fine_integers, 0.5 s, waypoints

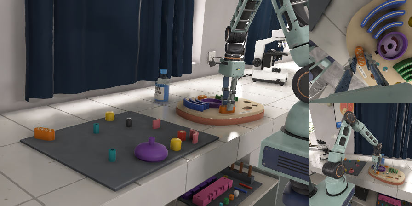R 407 -217 74, 0 0 -100, 88 -47 0, 27. Base. Camera -204 952 400, 63 -73 -25, -75 -66 5
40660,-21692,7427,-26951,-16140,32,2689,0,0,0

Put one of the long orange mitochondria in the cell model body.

40660,-21692,6427,-26877,-16260,27,1735,23,13,6
